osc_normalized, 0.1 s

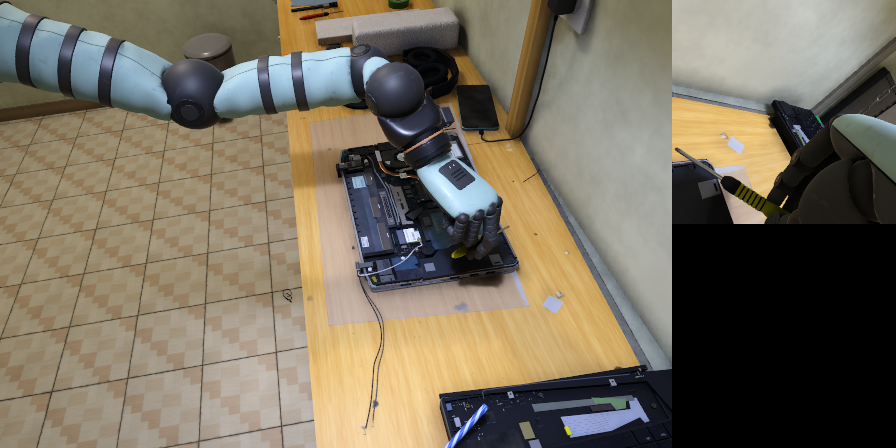R 695 -243 81, 2 -22 -98, 60 -78 19, 4, tips 14 36 124, 21 55 125, 5 55 125, -12 43 56, -28 40 51. Base. Camera 495 -667 610, 2 69 -73, 99 -12 -8

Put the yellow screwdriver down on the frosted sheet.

[-0.028, -0.045, -0.015, 0.038, -0.026, -0.105, 1.00, 0.000, 0.000, 0.000, 0.000, 0.000, 0.000, 0.000, 0.000, 0.000, 0.000, 0.000, 0.000, 0.000, 0.000, 0.000, 0.000, 0.000, 0.000]
